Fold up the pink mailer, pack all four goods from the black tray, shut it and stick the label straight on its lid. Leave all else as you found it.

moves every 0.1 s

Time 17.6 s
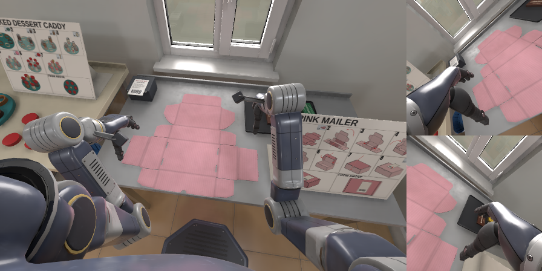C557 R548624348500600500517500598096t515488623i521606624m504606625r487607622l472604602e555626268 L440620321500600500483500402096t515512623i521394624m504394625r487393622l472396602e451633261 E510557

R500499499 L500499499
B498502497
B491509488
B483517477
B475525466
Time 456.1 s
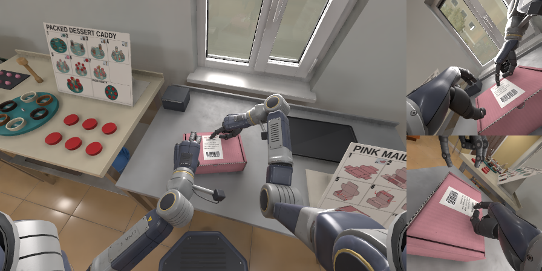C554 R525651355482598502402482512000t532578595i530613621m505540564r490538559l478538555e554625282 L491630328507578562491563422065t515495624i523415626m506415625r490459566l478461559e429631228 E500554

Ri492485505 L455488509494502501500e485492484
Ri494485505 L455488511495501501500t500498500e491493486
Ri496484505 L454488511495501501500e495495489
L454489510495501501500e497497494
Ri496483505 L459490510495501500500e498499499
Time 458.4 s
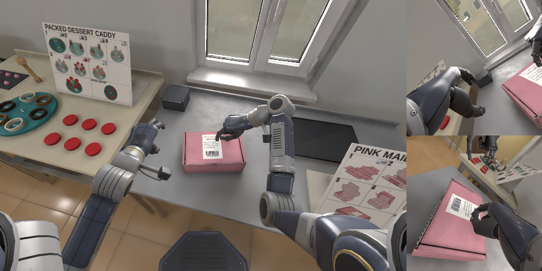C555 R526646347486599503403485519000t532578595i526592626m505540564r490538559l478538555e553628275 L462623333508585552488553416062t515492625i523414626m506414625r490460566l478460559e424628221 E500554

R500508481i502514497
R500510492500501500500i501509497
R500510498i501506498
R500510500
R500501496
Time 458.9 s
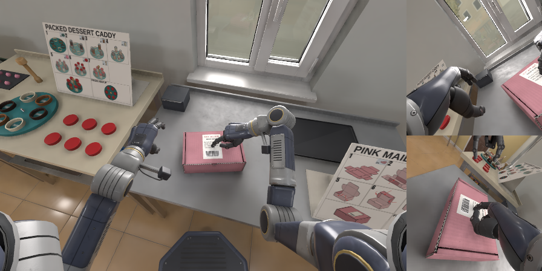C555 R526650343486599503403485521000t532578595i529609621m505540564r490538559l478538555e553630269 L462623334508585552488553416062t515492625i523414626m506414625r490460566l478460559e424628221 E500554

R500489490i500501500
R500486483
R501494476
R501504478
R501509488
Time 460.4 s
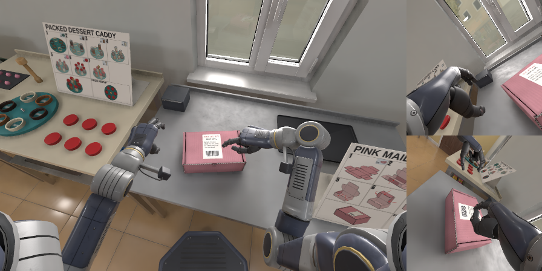C555 R535635328479597513415475546000t532578595i529609621m505540564r490538559l478538555e553634253 L462623334508585552488553416062t515492625i523414626m506414625r490460566l478460559e424628221 E500554

R518485490503516506500
R518485489503516506500
R514488491502512504500
R507494496501505502500
R501499499
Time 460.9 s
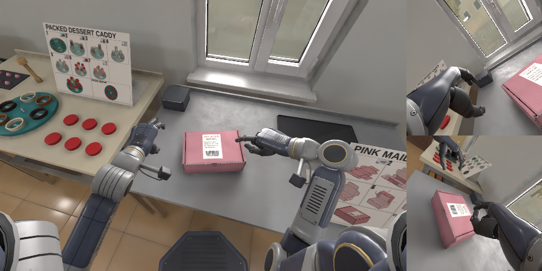C555 R543628325474594523430466563000t532578595i529609621m505540564r490538559l478538555e552635244 L462623334508585552488553416062t515492625i523414626m506414625r490460566l478460559e424628222 E500554

R499501500500500500500
R499500499
hold
hold
hold
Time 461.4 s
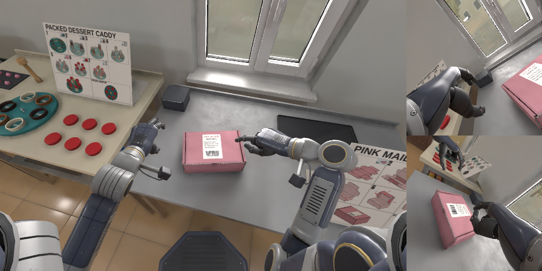C555 R543628325474594523430466563000t532578595i529609621m505540564r490538559l478538555e552635244 L462623334508585552488553416062t515492625i523414626m506414625r490460566l478460559e424628222 E500554

hold
hold
hold
hold
hold
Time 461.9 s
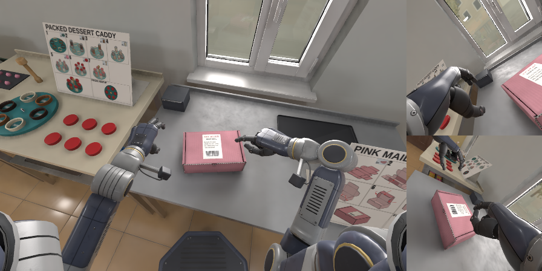C555 R543628325474594523430466563000t532578595i529609621m505540564r490538559l478538555e552635244 L462623334508585552488553416062t515492625i523414626m506414625r490460566l478460559e424628222 E500554

done
